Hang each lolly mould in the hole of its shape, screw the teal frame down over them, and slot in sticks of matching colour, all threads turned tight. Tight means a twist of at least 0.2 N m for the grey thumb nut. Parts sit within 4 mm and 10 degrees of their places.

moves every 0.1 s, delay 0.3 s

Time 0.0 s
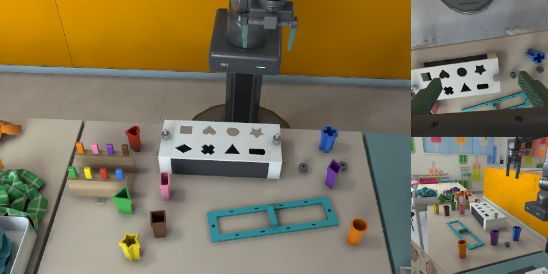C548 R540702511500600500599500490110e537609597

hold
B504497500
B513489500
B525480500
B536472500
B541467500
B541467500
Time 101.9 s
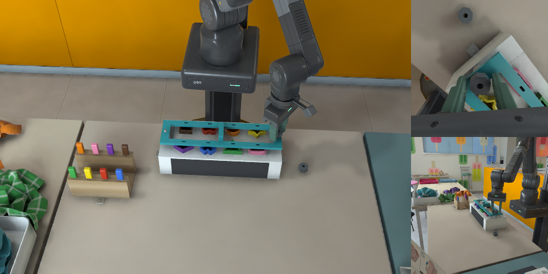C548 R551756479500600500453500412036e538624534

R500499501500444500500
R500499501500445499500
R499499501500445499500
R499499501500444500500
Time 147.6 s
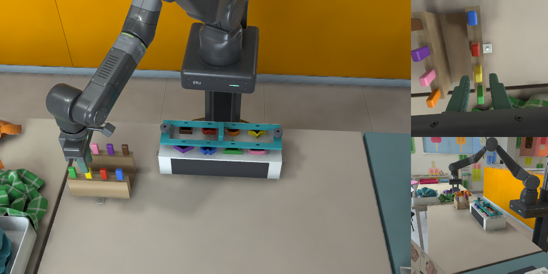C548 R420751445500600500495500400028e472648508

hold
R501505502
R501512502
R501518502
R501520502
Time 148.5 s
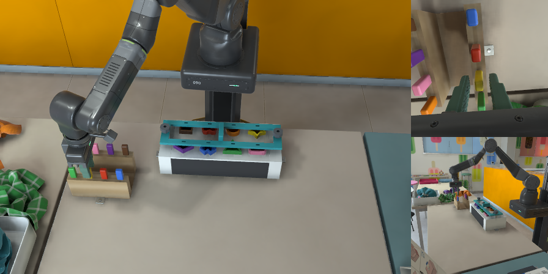C548 R420759446500600500495500400028e470651505

hold
R501498501500500500481
hold
hold
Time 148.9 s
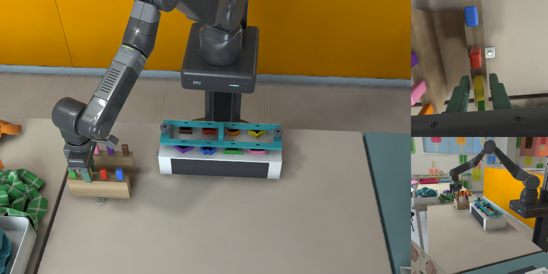C548 R420762445500600500495500400028e470652505

hold
hold
hold
hold
hold
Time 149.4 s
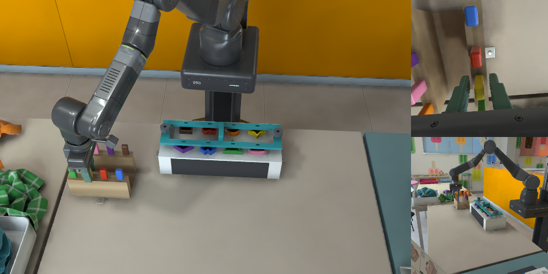C548 R420762445500600500495500400012e470652505

hold
R501499501500500500496
R501499501500500500504
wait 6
R501491500
R501480500
R501467501
R501457501
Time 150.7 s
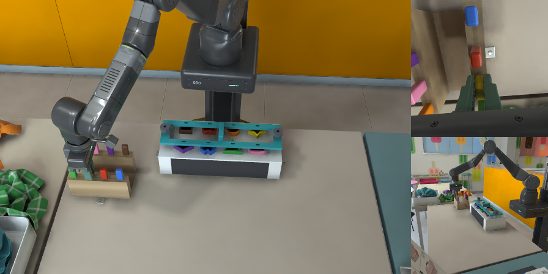C548 R420762446500600500495500400011e470652505

R502452501
R505452502
R519456507
R535462513
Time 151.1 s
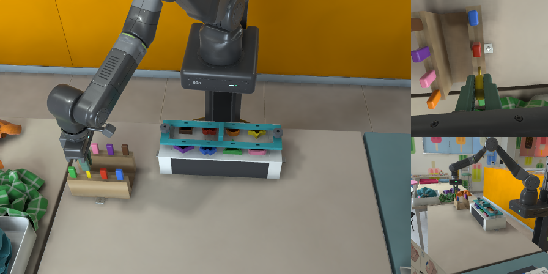C548 R420744446500600500495500400011e473645510

R549476518
R557491521
R561499522
R561500523
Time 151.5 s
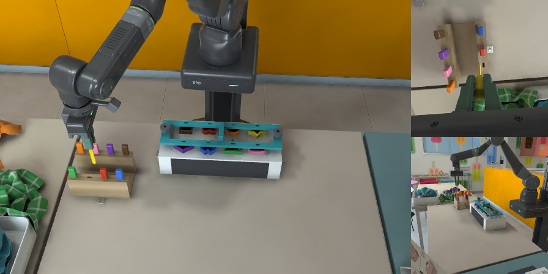C548 R430729449500600500495500400011e483632520

R561499523
R561499523
R560499523
R560499523
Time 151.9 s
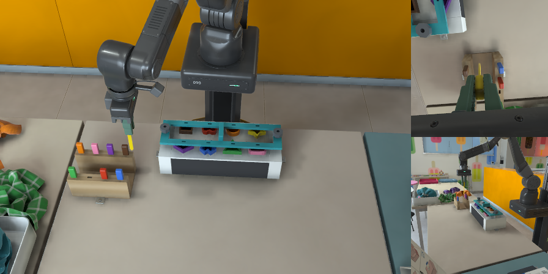C548 R456728459500600500495500400011e497622531

R560499522
R560500523
R560500523
R560499522
